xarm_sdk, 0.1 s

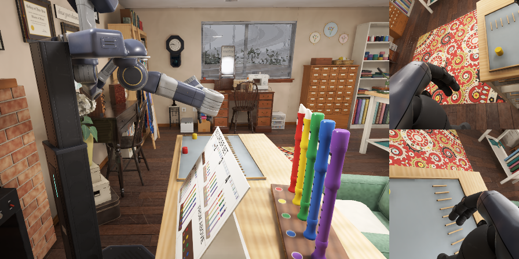R 576 -116 169, 0 0 -100, 100 0 0, 52, tips 15 13 124, 23 80 125, 7 80 125, -10 40 66, -21 39 59. L 444 248 329, 0 0 -100, -94 34 0, 50, tips 15 -15 124, 23 -79 126, 7 -79 125, -10 -41 66, -21 -39 59. Base. Camera -385 -968 496, 69 67 -29, 69 -72 -1
right.set_servo_cartesian([576.2, -116.3, 169.0, -179.8, 0.3, 89.8])
right.set_gripper_position(462)
right.move_thumb(15.1, 12.9, 124.3)
right.move_index(23.5, 80.2, 125.1)
right.move_middle(6.6, 80.0, 125.2)
right.move_ring(-10.1, 40.1, 65.8)
right.move_little(-21.0, 38.9, 59.4)
left.set_servo_cartesian([444.3, 247.8, 328.6, 179.7, 0.0, -109.7])
left.set_gripper_position(440)
left.move_thumb(15.4, -14.7, 123.8)
left.move_index(23.4, -79.4, 125.5)
left.move_middle(6.8, -79.3, 125.0)
left.move_ring(-10.0, -40.6, 65.6)
left.move_little(-21.1, -39.0, 59.2)
base.move(0.0, 0.0, 0.0)

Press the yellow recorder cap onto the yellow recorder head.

right.set_servo_cartesian([600.2, -66.2, 142.3, -180.1, 0.2, 89.6])
right.set_gripper_position(465)
right.move_thumb(15.0, 12.5, 124.3)
right.move_index(23.5, 80.7, 124.9)
right.move_ring(-10.2, 40.0, 65.7)
right.move_little(-21.0, 39.0, 59.2)
left.set_servo_cartesian([444.3, 248.0, 328.6, 179.7, -0.1, -109.7])
left.set_gripper_position(437)
left.move_thumb(15.4, -14.8, 123.9)
left.move_index(23.4, -79.6, 125.5)
left.move_ring(-10.1, -40.3, 65.0)
left.move_little(-20.8, -38.9, 59.2)
